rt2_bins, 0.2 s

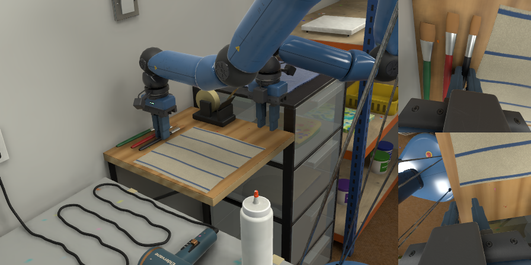R 325 -2 67, 0 1 -100, 100 -5 0, 28. L 612 116 18, 0 0 -100, -100 5 0, 13. Base. Camera -195 931 579, 57 -69 -44, -79 -60 -7

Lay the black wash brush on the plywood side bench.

0 128 128 128 128 128 128 180 120 129 140 128 128 128 255 128 128 128
